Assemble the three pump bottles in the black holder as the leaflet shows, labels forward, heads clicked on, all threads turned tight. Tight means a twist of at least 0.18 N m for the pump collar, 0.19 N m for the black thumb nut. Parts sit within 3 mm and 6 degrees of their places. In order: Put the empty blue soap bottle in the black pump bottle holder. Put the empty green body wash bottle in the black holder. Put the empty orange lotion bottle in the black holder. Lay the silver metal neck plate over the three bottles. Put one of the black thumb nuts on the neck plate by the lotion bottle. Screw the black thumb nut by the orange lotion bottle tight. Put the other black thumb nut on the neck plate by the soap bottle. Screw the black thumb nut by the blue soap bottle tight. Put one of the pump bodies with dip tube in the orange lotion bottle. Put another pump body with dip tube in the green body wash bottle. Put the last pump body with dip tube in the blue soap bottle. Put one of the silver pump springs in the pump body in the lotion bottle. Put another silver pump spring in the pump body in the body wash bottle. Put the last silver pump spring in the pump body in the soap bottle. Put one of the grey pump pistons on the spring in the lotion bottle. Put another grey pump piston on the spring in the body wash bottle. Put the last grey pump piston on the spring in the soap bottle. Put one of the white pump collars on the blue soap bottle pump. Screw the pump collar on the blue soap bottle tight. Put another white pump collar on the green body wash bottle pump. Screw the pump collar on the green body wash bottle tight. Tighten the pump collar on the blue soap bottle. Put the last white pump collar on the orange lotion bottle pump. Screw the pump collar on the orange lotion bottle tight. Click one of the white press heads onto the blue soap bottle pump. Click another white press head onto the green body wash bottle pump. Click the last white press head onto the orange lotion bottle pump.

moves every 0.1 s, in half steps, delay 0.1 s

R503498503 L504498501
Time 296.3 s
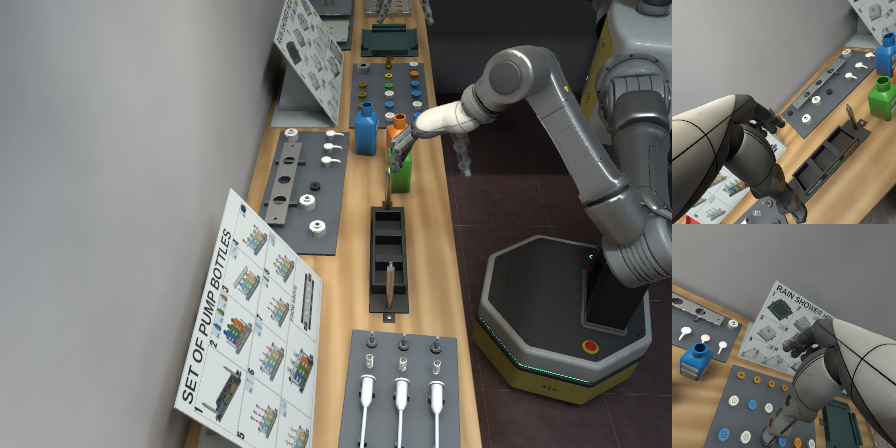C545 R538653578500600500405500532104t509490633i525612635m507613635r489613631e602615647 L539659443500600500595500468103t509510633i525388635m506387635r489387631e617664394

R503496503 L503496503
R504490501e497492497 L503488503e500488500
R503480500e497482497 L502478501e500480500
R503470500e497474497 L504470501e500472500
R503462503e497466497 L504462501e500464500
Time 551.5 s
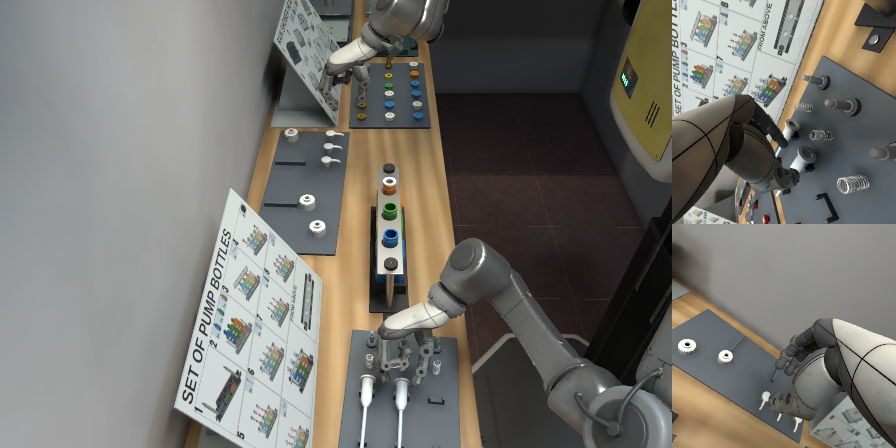C545 R500671515500600500400500504033t515526634i526575635m507575635r489544571e576577574 L521716369493582443599500488019t514474635i517424636m507453580r489456572e583657315

L503524497
L501518498
L503510500
hold
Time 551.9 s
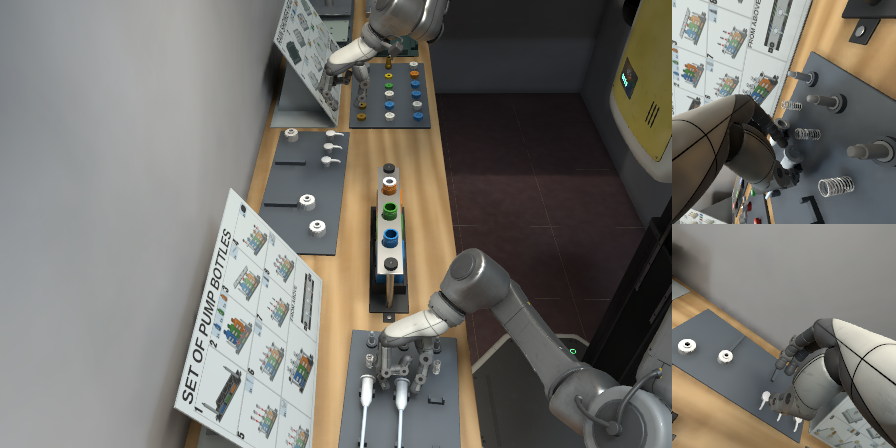C545 R500671515500600500400500504033t515526634i526575635m507575635r489544571e576577574 L521721369492582443599501487019t514474635i517424636m507453580r489456572e584659316

hold
hold
Lt501495500i500504500
Lt501493500i500506500
Li500506500
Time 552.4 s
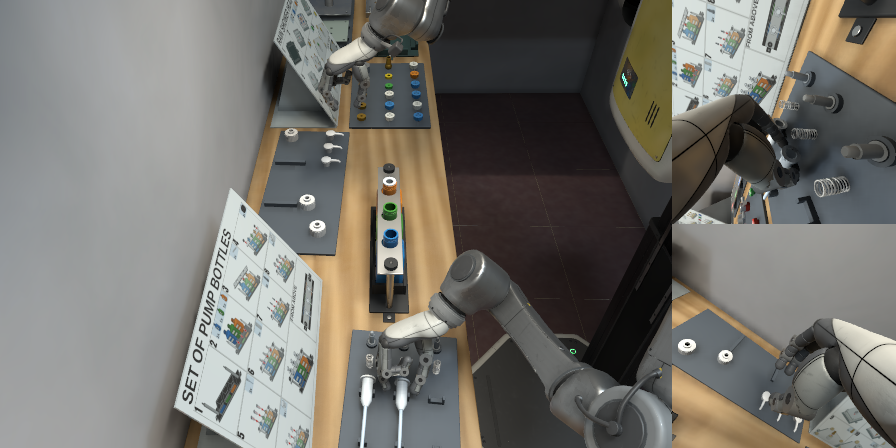C545 R500671515500600500400500504033t515526634i526575635m507575635r489544571e576577574 L521722369492582443599501487014t515470635i517427636m507453580r489456572e584659316

Lt501494500i500506500
Lt500499500i500506500
Lt500500499i500507499
Li501507499
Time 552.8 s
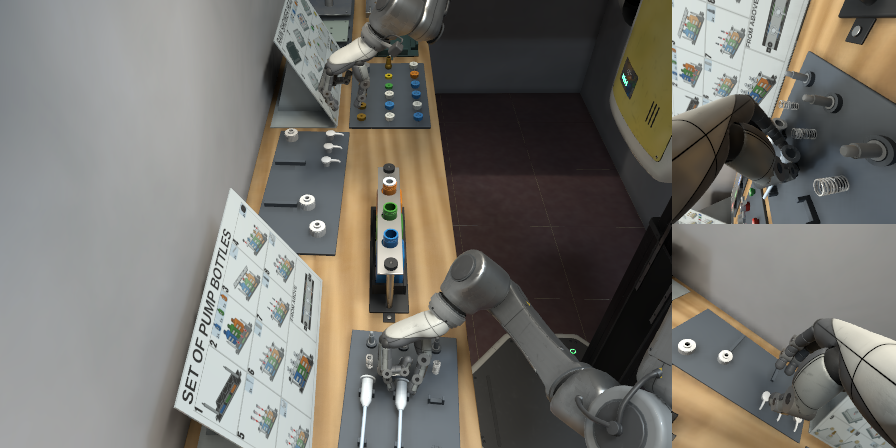C545 R500671515500600500400500504033t515526634i526575635m507575635r489544571e576577574 L521721369492582443599501487008t515468635i517434636m507453580r489456572e584659316

Li501506500
Lt501494499i501503499r500500499
Lt501489498i501506498m500500497r500500497
L501488498t501490498i501506497
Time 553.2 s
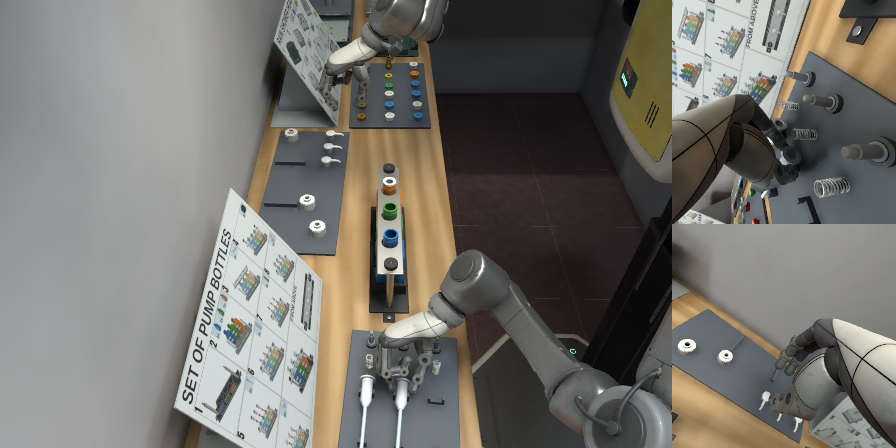C545 R500671515500600500400500504033t515526634i526575635m507575635r489544571e576577574 L521722369492582443599501487006t516467634i517436636m507453580r489456571e584659316

L501470498t501492498i501508497m500500496r500500497
L501446508506500500500t501493499m500500497r500500497
L502422525515498497500t501493498i501507498m500500497r500500497e484480491
L502410541525498495500t501492498m500500497r500500497e478480495
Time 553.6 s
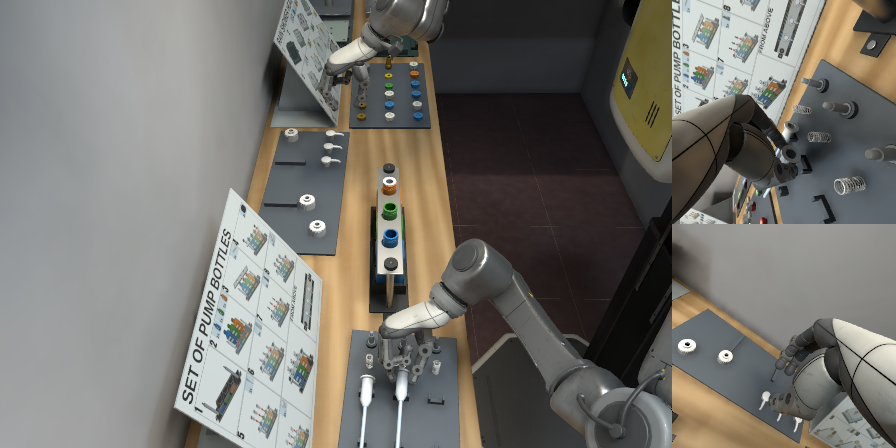C545 R500671515500600500400500504033t515526634i526575635m507575635r489544571e576577574 L521713371492584446599501487006t516467634i517437635m507452576r489456567e584657315

L500412552532498496500e482486500
L501420558535498496500t500493498m500500497r500499497e484494507
L501426561536498494500e484498510
L501432561538498495500t500493499m500500497r500499498e484502513
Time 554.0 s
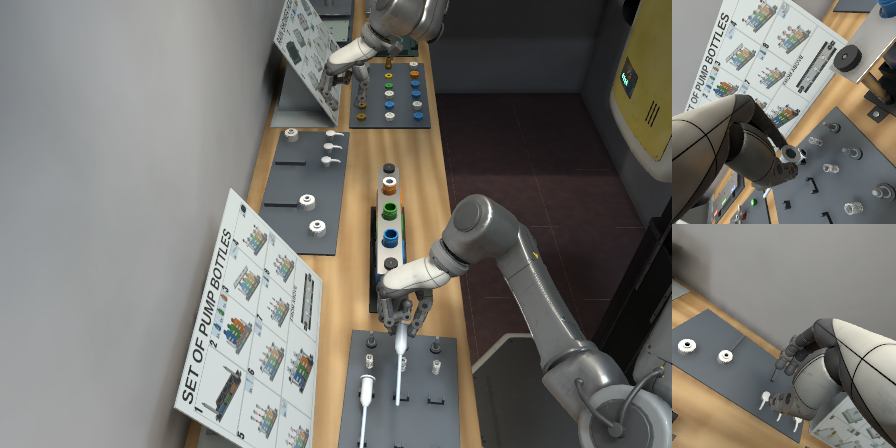C545 R500671515500600500400500504033t515526634i526575635m507575635r489544571e576577574 L521694385497596471599500489006t516466634i517436635m507452572r489455563e580654315

L502436559538498495500
L501440558538498495500
L501444558537498497500t500492498m500500499r500499499
L502446559537498497500
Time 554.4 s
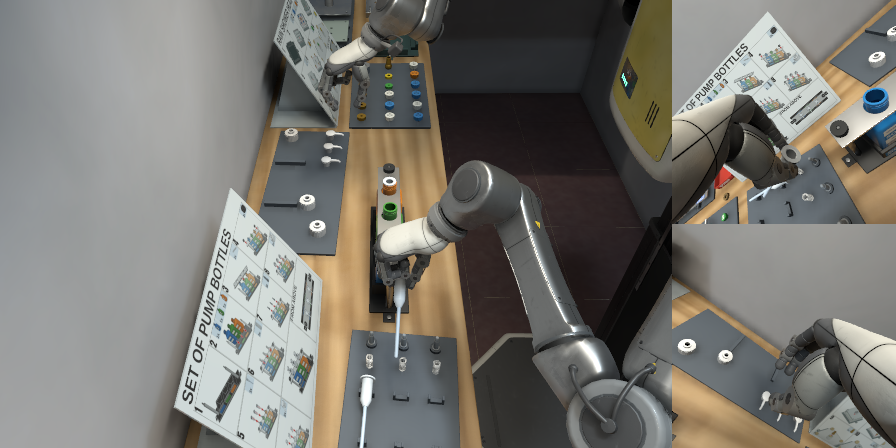C545 R500671515500600500400500504033t515526634i526575635m507575635r489544571e576577574 L521682398500600496600500490006t516466635i517436635m507452570r489455562e578655317

L502446559539498497500
L501448558539498497500e493512520
L501450558538498498500
L502452559538498498500
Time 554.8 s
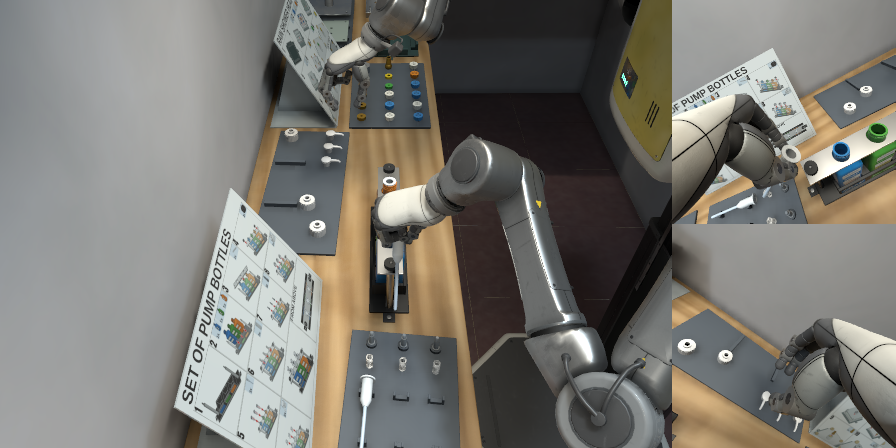C545 R500671515500600500400500504033t515526634i526575635m507575635r489544571e576577574 L521669415502596528600500492006t516466635i517436636m507452570r489454562e576659324

L503456558539498497500
L503460558539498497500t500493498
L502462559538498498500
L501468558538498498500t500493498
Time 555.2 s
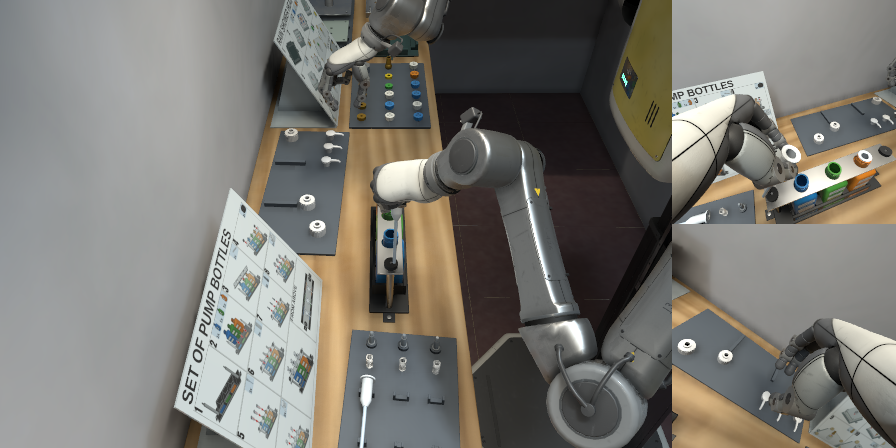C545 R500671515500600500400500504033t515526634i526575635m507575635r489544571e576577574 L521660429504584554600500493006t516466634i517436636m507452570r489454562e577665332

L502474559538498498500t500493498
L502484559538496498500t500493498
L502494559538496498500t500493498
L503506552534498500500t500493498e544538540
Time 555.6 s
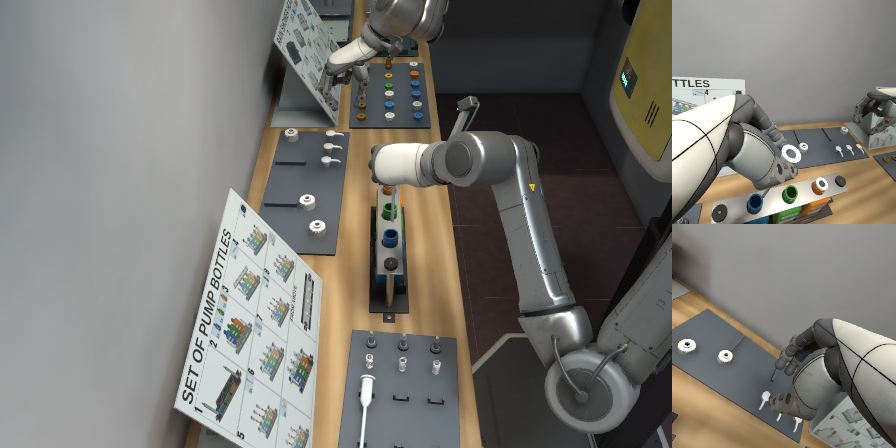C545 R500671515500600500400500504033t515526634i526575635m507575635r489544571e576577574 L521656444504566575600499495006t516466634i517436636m507452570r489454562e583674343

L503516539527498499500t500493498
L505516522518498500500t500493498
L502508507t500492498
Lt500492498
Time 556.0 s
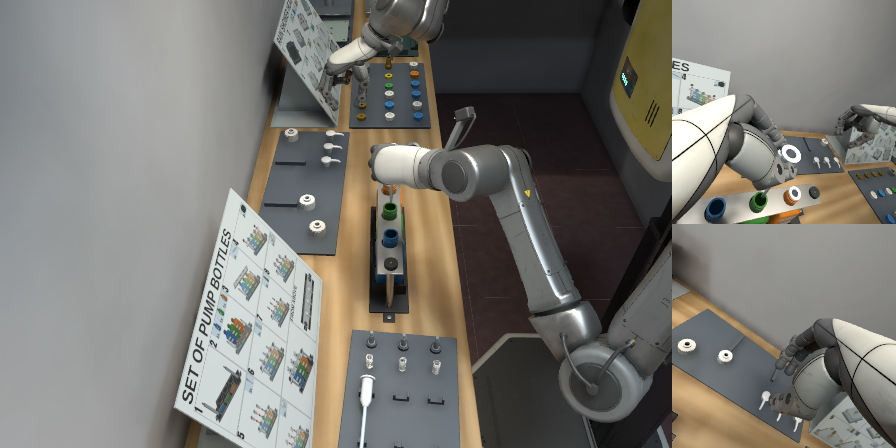C545 R500671516500600500400500504033t515526634i526575635m507575635r489544571e576577574 L521658450504555584600499496006t516466634i517436636m507452570r489454562e590679347

Lt500493498
Lt500493498
L503506497t500493498
L503522497498500499500t500492498
L501540498t500492498
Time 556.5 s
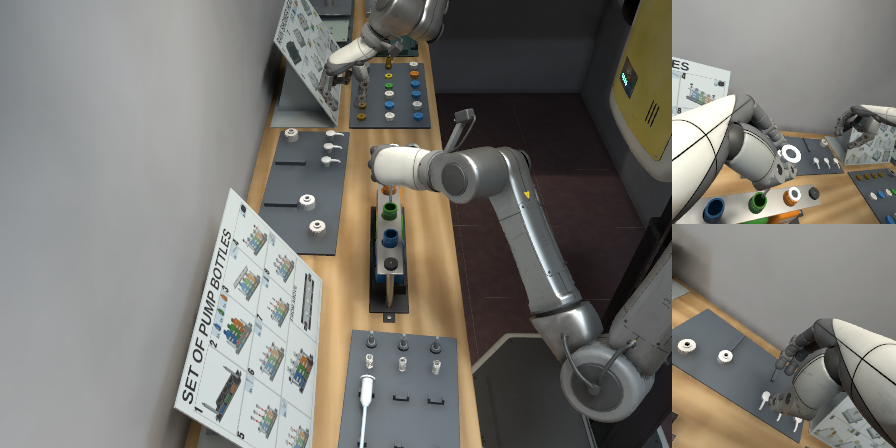C545 R500671515500600500400500504033t515526634i526575635m507575635r489544571e576577574 L521659450504555584600499496006t516466634i517436636m507452570r489454562e591680347

L500556497t500492498
L501564496t500493498
L503568497t500493498
L504570498t500492498
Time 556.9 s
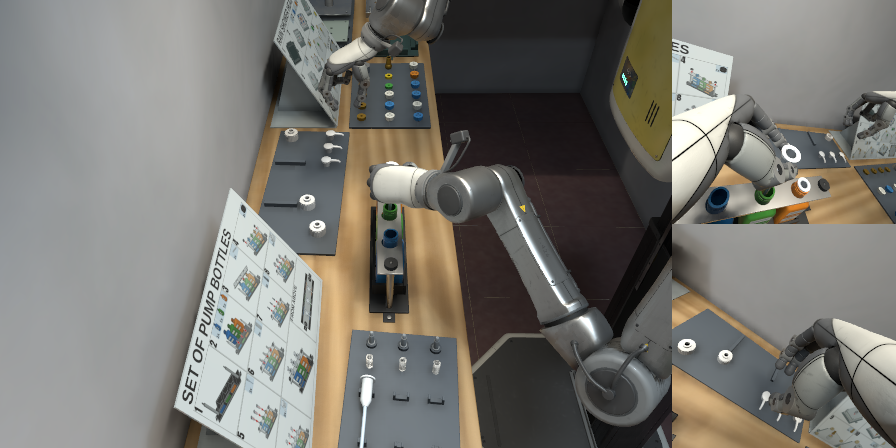C545 R500671515500600500400500504033t515526634i526575635m507575635r489544571e576577574 L520670450504555583600499496006t516466634i517436636m507452570r489454562e597681347

L504570498t500492498
L503562497t500492498
L500548497t500492498
L500530497t500492498
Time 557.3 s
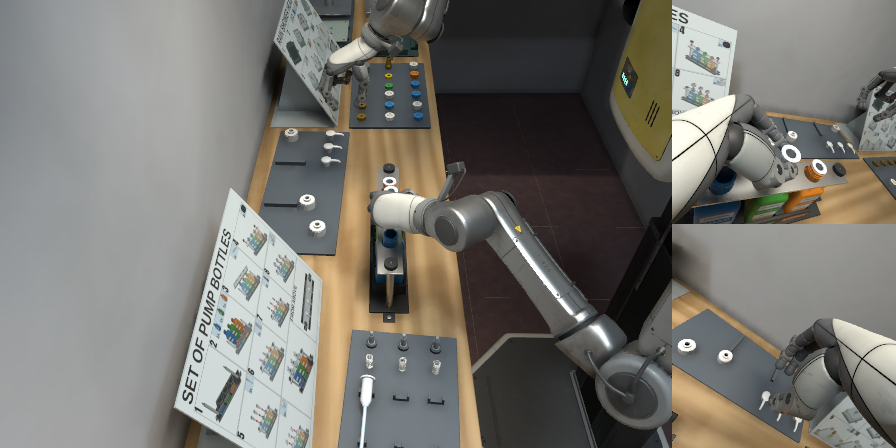C545 R500671516500600500400500504033t515526634i526575635m507575635r489544571e576577574 L520687450504555583600499496006t516466634i517436636m507452570r489454562e605684347

L503512497t500492498
Lt500492498
Lt500492498
Lt500492498
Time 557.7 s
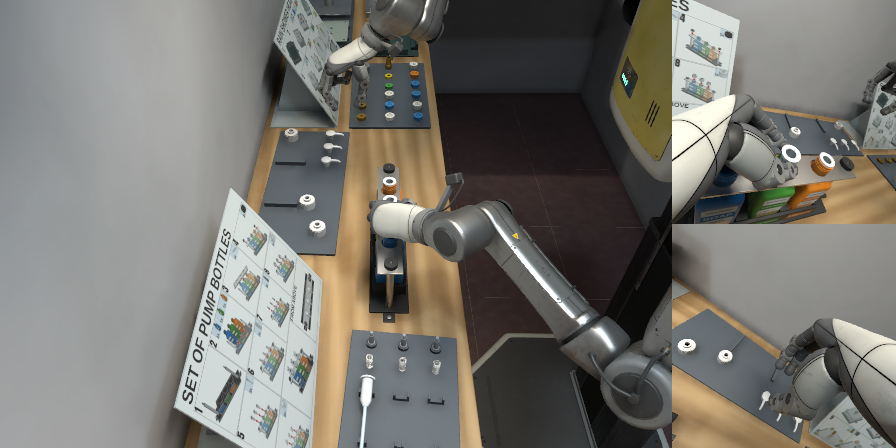C545 R500671515500600500400500504033t515526634i526575635m507575635r489544571e576577574 L520689450504555583600499496006t516466634i517436636m507452570r489454562e606684347

Lt500496499i500503499
Lt500499500i500501500
Lt500501500i500499500
hold
Lt500501500i500499500
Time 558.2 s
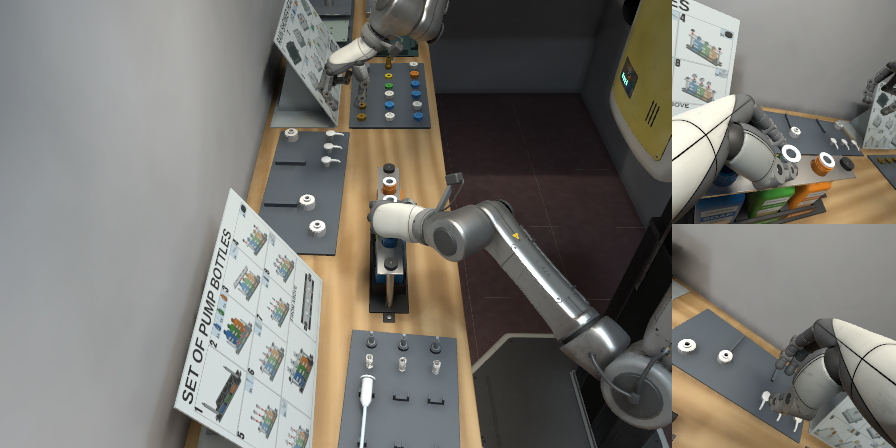C545 R500671515500600500400500504033t515526634i526575635m507575635r489544571e576577574 L520689450504555583600499496007t516467634i517435636m507452570r489454562e606684347

Lt500501500i500499500
Lt499505500i499495500m500500501
Lt498510500i499490500m500499503r500502505
Lt499508500m500500505r500502507
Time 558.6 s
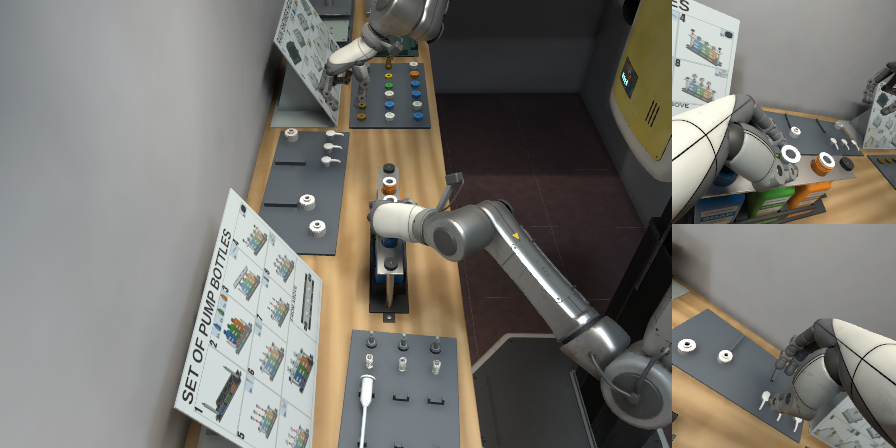C545 R500671515500600500400500504033t515526634i526575635m507575635r489544571e576577574 L520689450504555583600499496010t515469634i517433636m507452570r489454562e606684347

Lt499504500m500500505r500502507
Lt500499500m500500504r500501505
Lt500499500
Lm500500502
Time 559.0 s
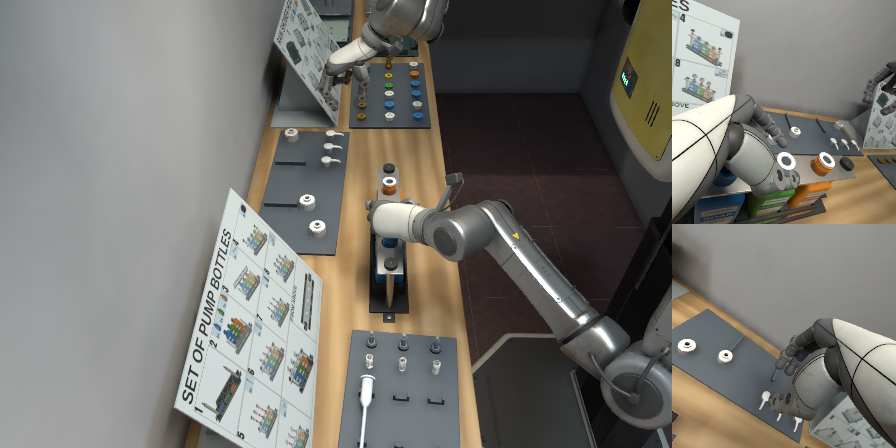C545 R500671515500600500400500504033t515526634i526575635m507575635r489544571e576577574 L520689450504555583600499496022t514476634i516424636m507452576r489457569e606684347

Lm500500502r500500501
hold
Lm500500502
hold
L501490493497500500500t500499500e483494489
L500476484492502501500m499501501e471488481
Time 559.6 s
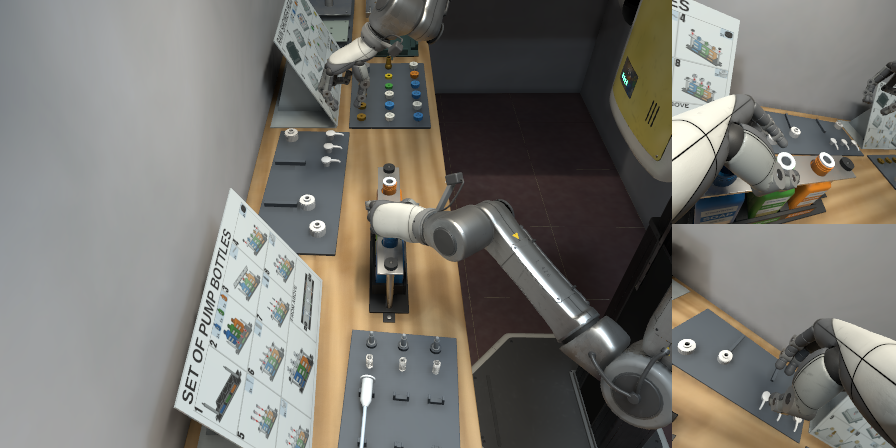C545 R500671515500600500400500504033t515526634i526575635m507575635r489544571e576577574 L520689450504555583600499496021t514475634i516424636m507452579r489457571e606684347

L496470471483502501500e462482473
L492472454473502501500
L491478443466502503500
L491484440463502503500
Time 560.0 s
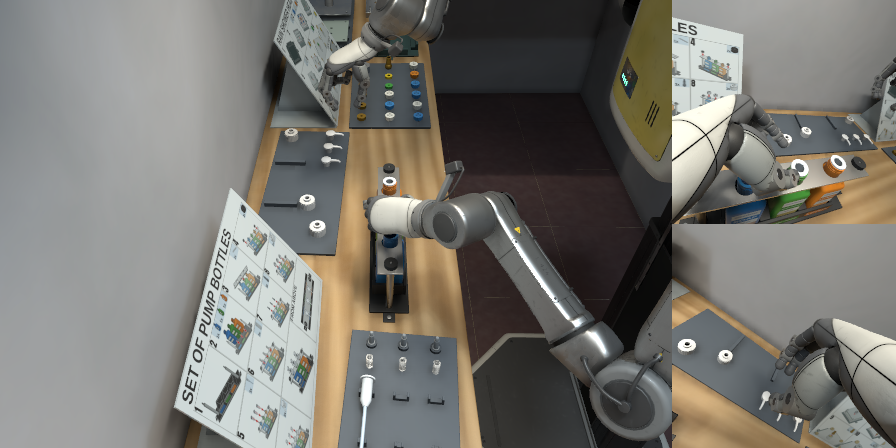C545 R500671515500600500400500504033t515526634i526575635m507575635r489544571e576577574 L518684440504570571600499495020t514475634i517424636m506453580r489457571e597679339

L491490440463502503500
L491494443462504502500
L491498443462504502500
L489500441463502503500
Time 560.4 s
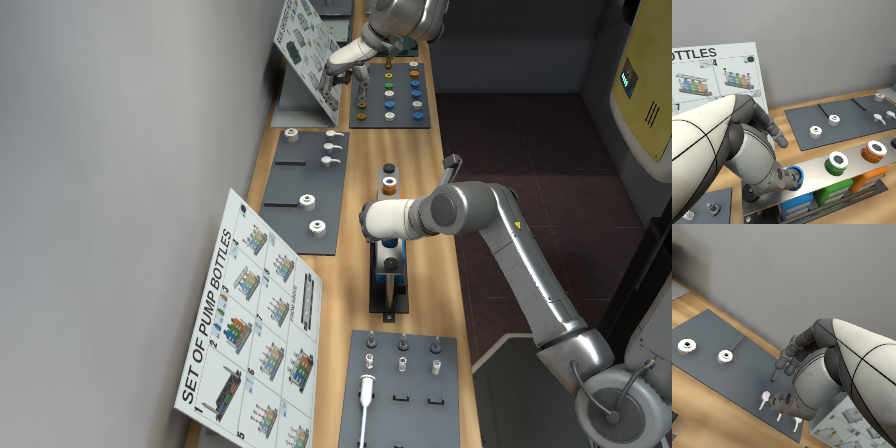C545 R500671515500600500400500504033t515526634i526575635m507575635r489544571e576577574 L516684427504587549600500493020t514474634i517424636m506453580r489457571e587671331

L489504441463502503500e461460469
L491508443462504502500
L489512441462502502500
L491514443463502503500
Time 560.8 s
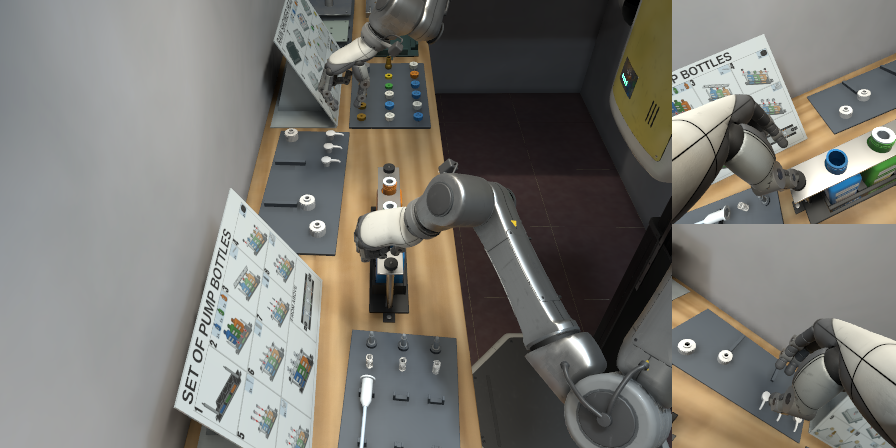C545 R500671515500600500400500504033t515526634i526575635m507575635r489544571e576577574 L513686413502597523600500492020t514474634i517424636m506453580r489457571e580663325

L491518443463502503500
L491522443463502503500
L493524444463502503500
L491528443463502503500
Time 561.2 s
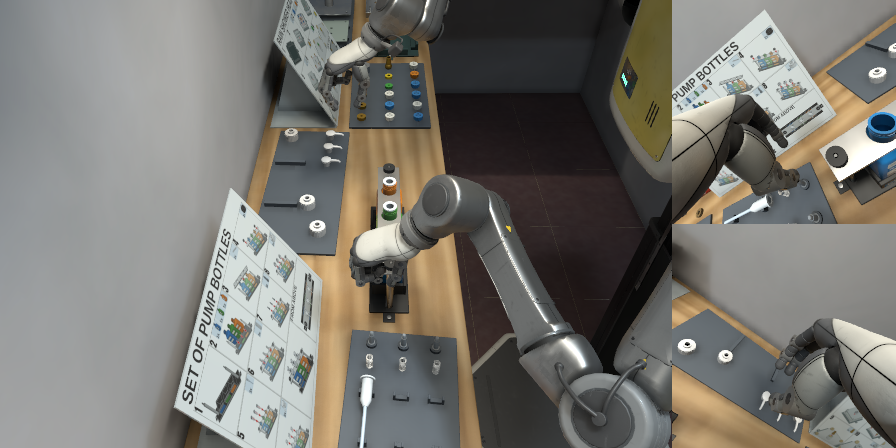C545 R500671515500600500400500504033t515526634i526575635m507575635r489544571e576577574 L511691399500600496600500491020t514474634i517424636m506453580r489457571e577659322

L491532443465504504500e486480488
L491536443464504506500e489482488
L491538443464502506500
L493540444465502504500
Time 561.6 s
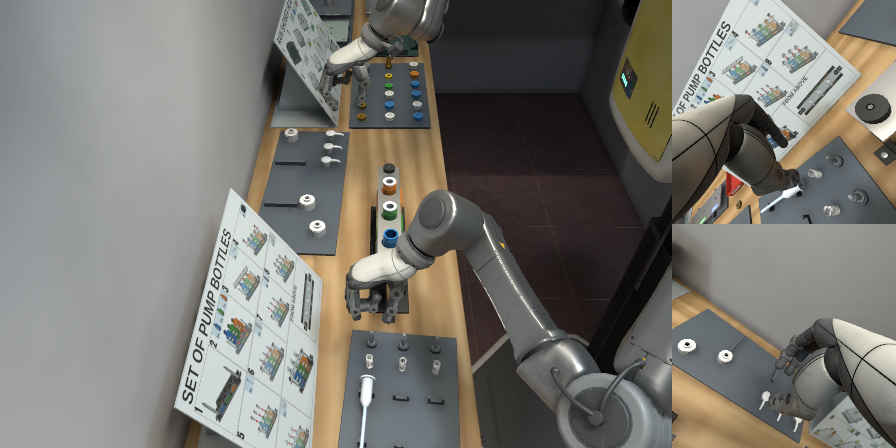C545 R500671515500600500400500504033t515526634i526575635m507575635r489544571e576577574 L509698387496596472599500488020t514474634i517424636m506453580r489457571e576656319

L493546444463502503500
L493554444465502504500
L495554454471502504500
L497546469482500503500e499504507
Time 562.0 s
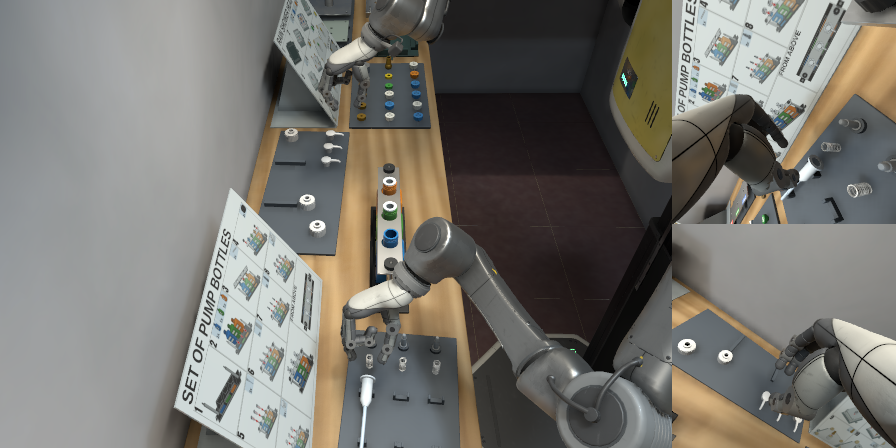C545 R500671515500600500400500504033t515526634i526575635m507575635r489544571e576577574 L506708374493585448599500487020t514474634i517424636m506453580r489457571e576656319

L500530484490500502500
hold
hold
hold
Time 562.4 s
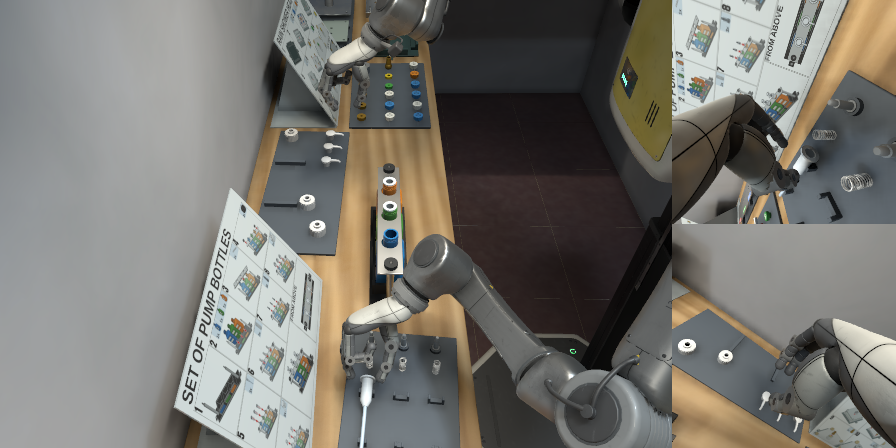C545 R500671515500600500400500504033t515526634i526575635m507575635r489544571e576577574 L506714371492581442599500487020t514474634i517424636m506453580r489457571e576657320

hold
L501508498
L501516498
L503524500
L503526500
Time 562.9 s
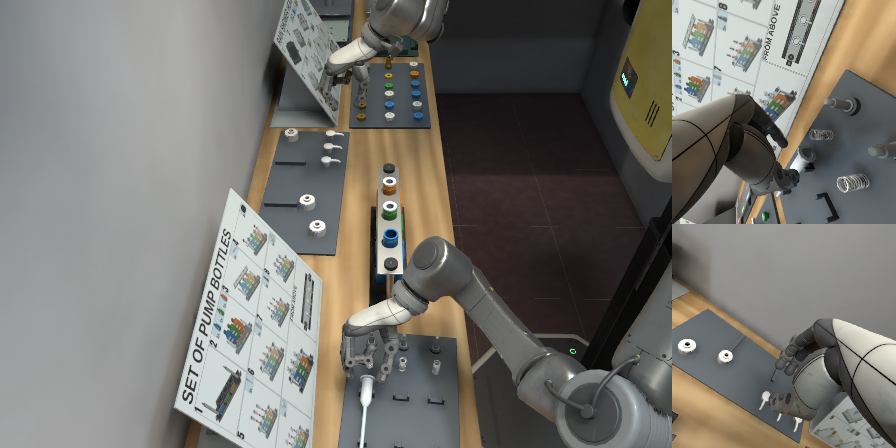C545 R500671515500600500400500504033t515526634i526575635m507575635r489544571e576577574 L506716371492581443599500487020t514474634i517424636m506453580r489457571e577658321

L503524500
L501518498
L503510500
hold
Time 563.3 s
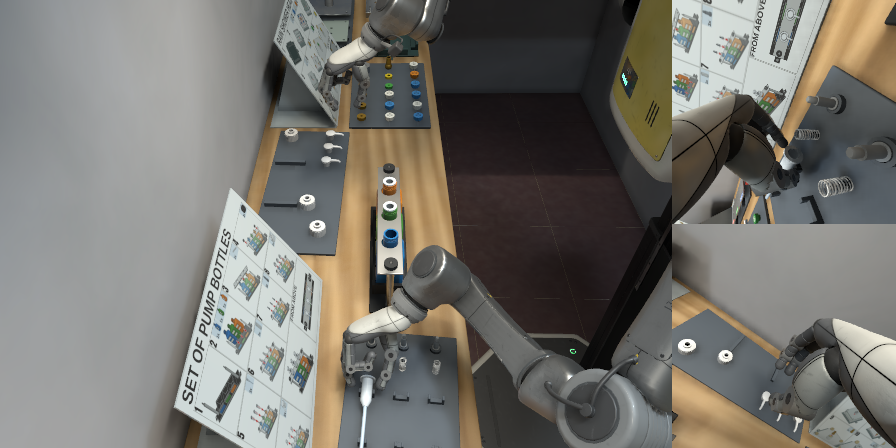C545 R500671515500600500400500504033t515526634i526575635m507575635r489544571e576577574 L506721371492581442599500487020t514474634i517424636m506453580r489457571e578659322

hold
hold
Lt501497500i500505500
Lt501495500i500507500
hold
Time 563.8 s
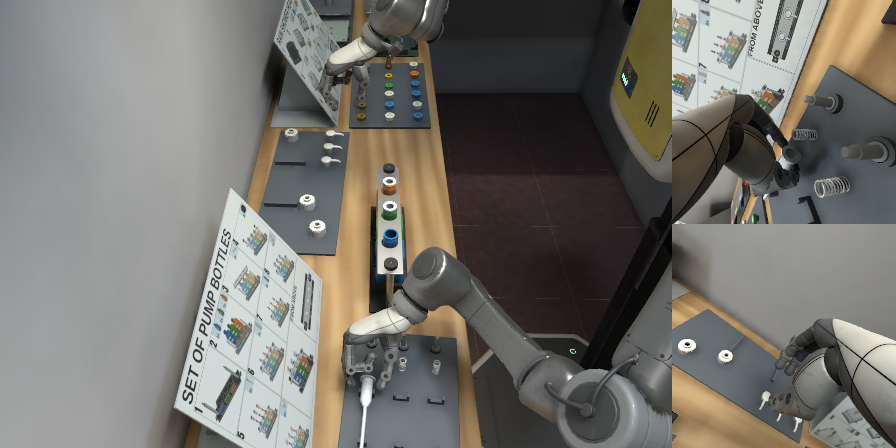C545 R500671515500600500400500504033t515526634i526575635m507575635r489544571e576577574 L506721371492582443599500487015t515472634i517427636m506453580r489457571e578659322

Lt501496500i500507499
Lt500496500i500507499
Li500506500
Lt500496500i500504500
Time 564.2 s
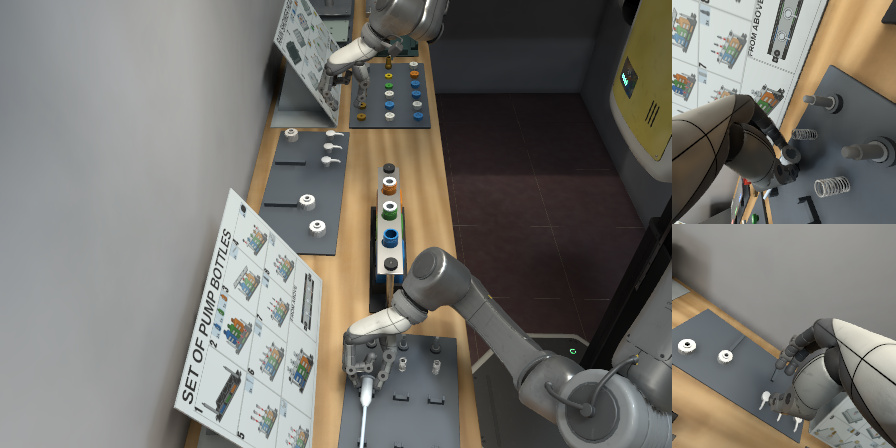C545 R500671515500600500400500504033t515526634i526575635m507575635r489544571e576577574 L506721371492582443599500487007t515468634i517435636m506453580r489457571e578659322

Lt500499500i500501500
L501500498t501494498i501505498m500500499r500500498
Lt500493498i501506498m501500496r500500497
L501488498t501491498i501508498r500500497
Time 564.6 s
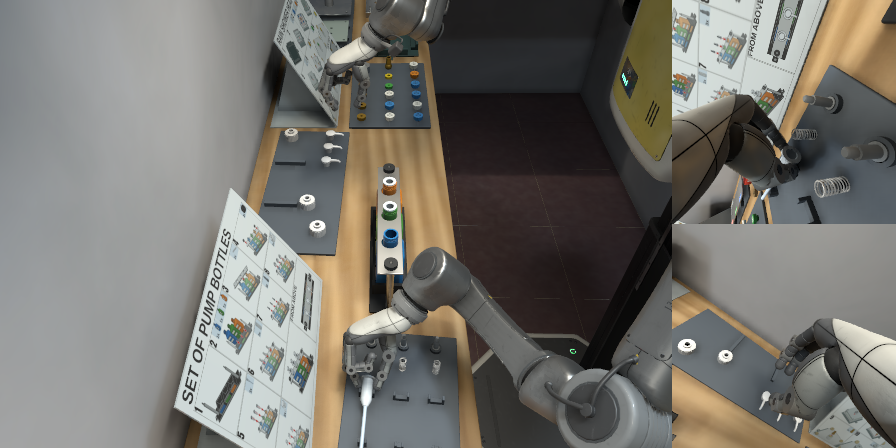C545 R500671515500600500400500504033t515526634i526575635m507575635r489544571e576577574 L506722371492582443599500487006t516467634i517436635m506453579r489457570e578659322

L501470498t501492498r500500497
L503444505506500500500t501492498m500500497r500500497e487480484
L506416515515500497500t500492498m500500497r500500497e486472480
L508402525524498497500t500493498m500500497r500499497e488474480
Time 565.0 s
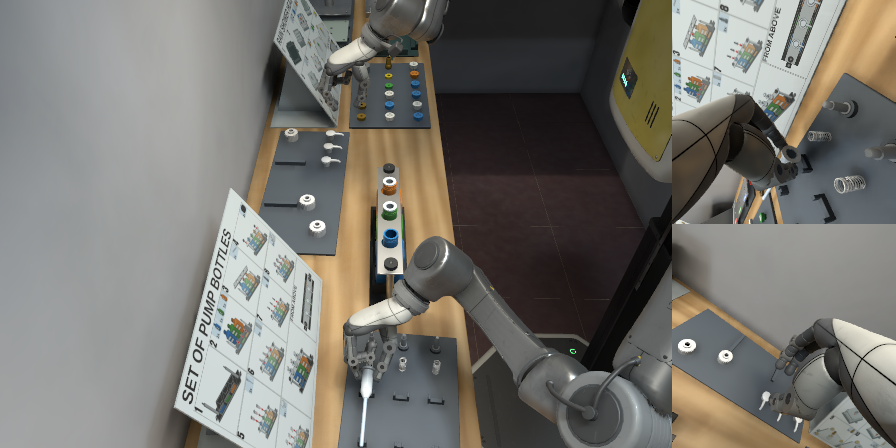C545 R500671515500600500400500504033t515526634i526575635m507575635r489544571e576577574 L506713372493583445599500487005t516466634i517436636m507453575r489457566e577657320

L510404535531498495500t500493498m500500497r500499497e492478485
L512414542535498496500e492484491
L512422542537496497500t500492498m500499497r500499498
L512430542538496495500
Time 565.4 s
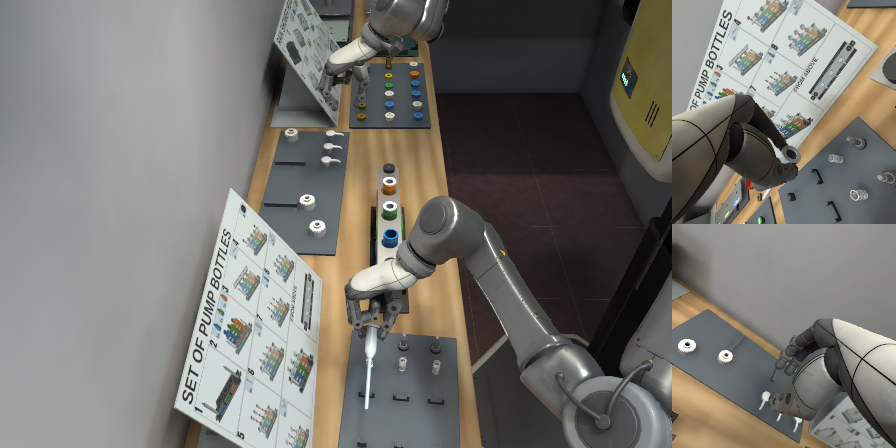C545 R500671515500600500400500504033t515526634i526575635m507575635r489544571e576577574 L508694381496594467599500488006t516467634i517436636m507453572r489456563e576652316

L512436542536498494500
L512440542538498495500
L512442542538498495500
L512448542538498495500e502502501
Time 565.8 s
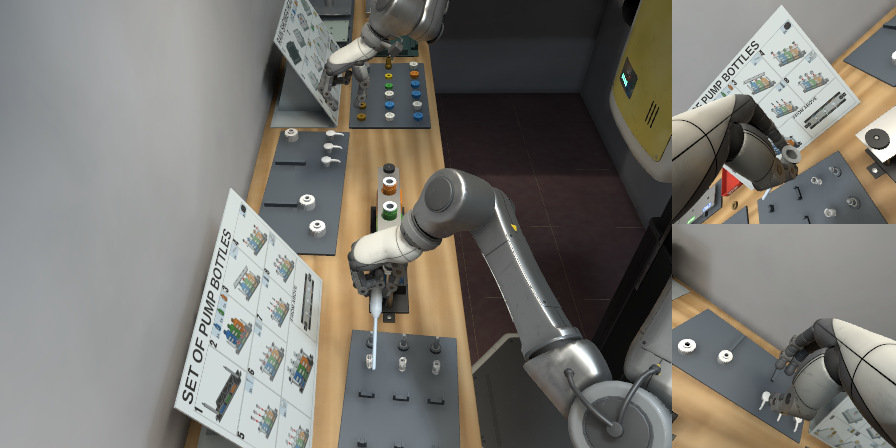C545 R500671515500600500400500504033t515526634i526575635m507575635r489544571e576577574 L511681392500600495600500490006t516467634i517436636m507452570r489455562e576652315

L512452542537498497500
L513456540537498497500
L513458540538498498500
L512462542539498497500
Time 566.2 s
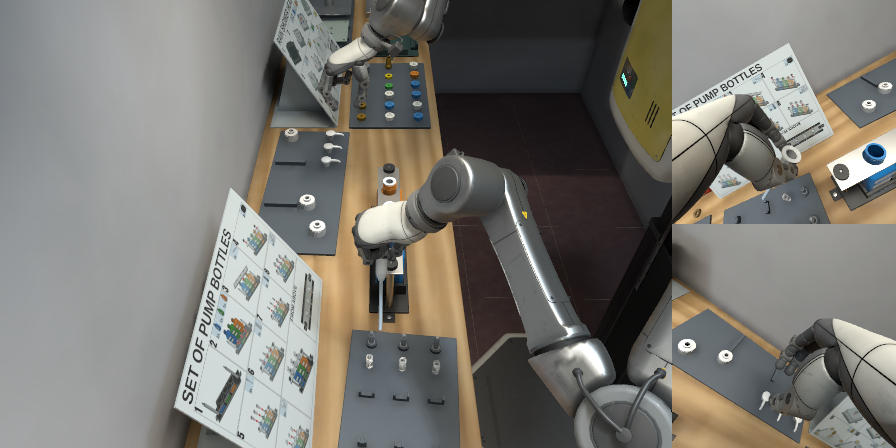C545 R500671515500600500400500504033t515526634i526575635m507575635r489544571e576577574 L513669404502597526600500492006t516467634i517436636m507452570r489455562e579655317

L513466543538498495500
L513470543538498498500
L513474540538498498500
L515478541538498498500
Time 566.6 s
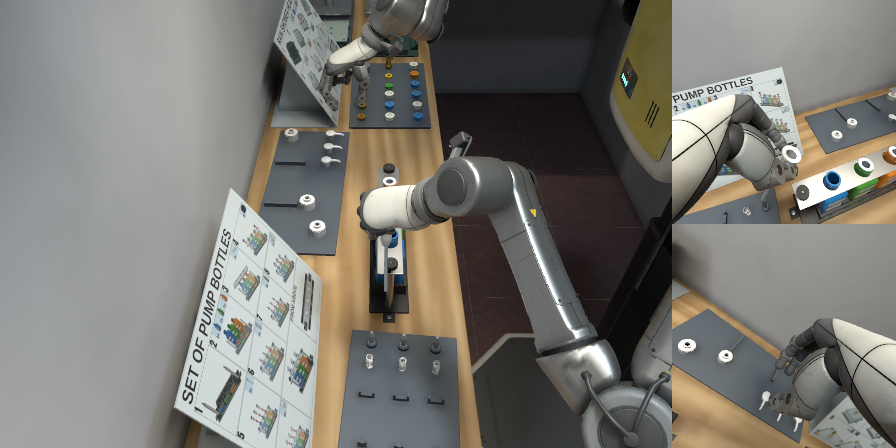C545 R500671515500600500400500504033t515526634i526575635m507575635r489544571e576577574 L516662414504585552600499493006t516467634i517436636m507452570r489455562e583662320

L513480543538498498500
L513482543538498498500
L513484543538496498500
L513490540535496498500
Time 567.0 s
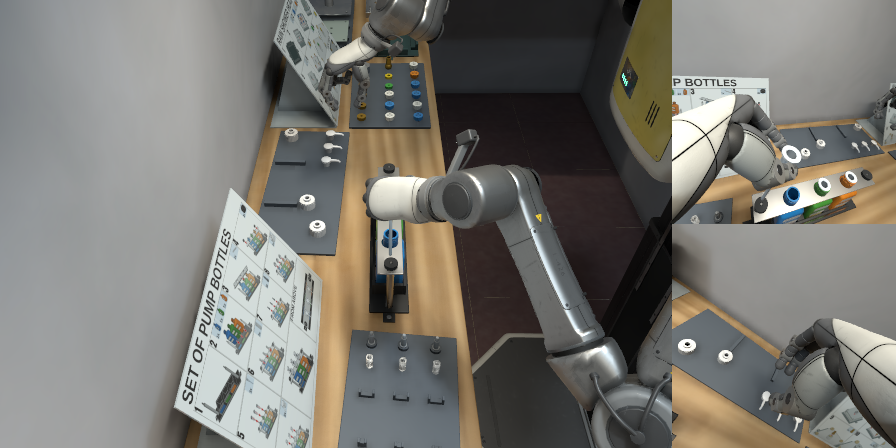C545 R500671515500600500400500504033t515526634i526575635m507575635r489544571e576577574 L518658423505570572600499494006t516467634i517436636m507452570r489455562e589668325

L511500533530498499500
L508504522521500500500t500492498r500499500
Lt500492498
L503500500t500493498
